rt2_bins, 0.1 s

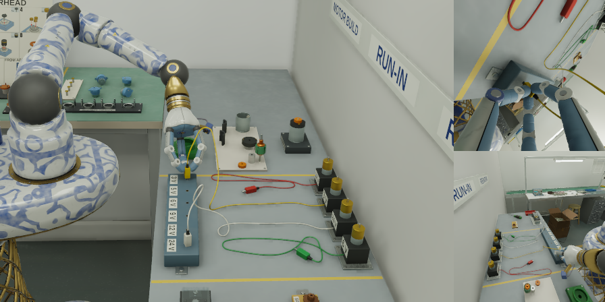R 381 -62 60, -7 -75 -66, -4 -66 75, 5, tips 0 -7 143, 11 5 145, -12 5 145. Base. Camera 87 -1161 734, 30 82 -48, 95 -32 4

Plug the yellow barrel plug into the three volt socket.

0 128 128 127 132 128 128 255 128 128 128 128 128 128 128 128 128 128 128 128
